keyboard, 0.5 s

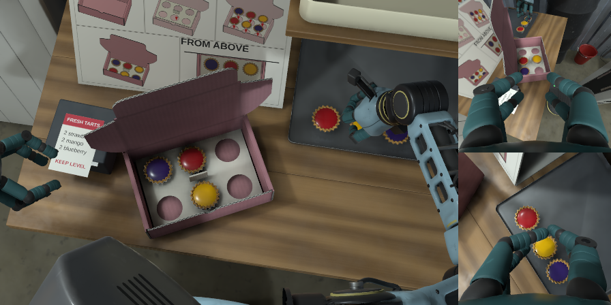R 212 1178 481, -31 91 27, 66 0 75, 0, tips 19 12 119, 19 27 131, -19 62 131, -19 -15 131. L -306 1001 317, 76 64 12, 16 0 -99, 36, tips 19 26 131, 19 -26 131, -19 -26 131, -19 26 131. Base. Camera 1255, -2 94 33, 100 2 0

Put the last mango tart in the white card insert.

R> d5 f34 s5
